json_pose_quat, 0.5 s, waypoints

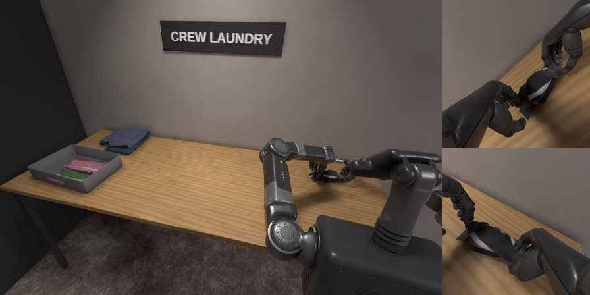R 728 -109 30, -7 37 -93, 96 28 4, 24, tips 16 30 124, 21 67 125, 4 69 125, -13 66 121, -27 69 109. L 683 39 60, 8 0 -100, -99 6 -8, 35, tips 15 -22 124, 21 -72 125, 4 -72 125, -12 -72 122, -28 -75 110. Base. Camera -339 292 733, 83 25 -50, 30 -95 2
{"right": {"position": [0.728, -0.109, 0.030], "rotation": [0.141, -0.585, -0.788, -0.129], "gripper": 0.024, "thumb": [0.016, 0.030, 0.124], "index": [0.021, 0.067, 0.125], "middle": [0.004, 0.069, 0.125], "ring": [-0.013, 0.066, 0.121], "little": [-0.027, 0.069, 0.109]}, "left": {"position": [0.683, 0.039, 0.060], "rotation": [0.029, -0.685, 0.727, -0.029], "gripper": 0.035, "thumb": [0.015, -0.022, 0.124], "index": [0.021, -0.072, 0.125], "middle": [0.004, -0.072, 0.125], "ring": [-0.012, -0.072, 0.122], "little": [-0.028, -0.075, 0.110]}, "base": [0.000, 0.000, 0.000]}

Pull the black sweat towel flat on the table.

{"right": {"gripper": 0.012, "thumb": [0.016, 0.040, 0.121], "index": [0.021, 0.061, 0.123], "middle": [0.004, 0.065, 0.124], "ring": [-0.013, 0.063, 0.121], "little": [-0.027, 0.065, 0.109]}, "left": {"thumb": [0.015, -0.023, 0.124], "index": [0.021, -0.071, 0.125], "ring": [-0.012, -0.073, 0.122]}}
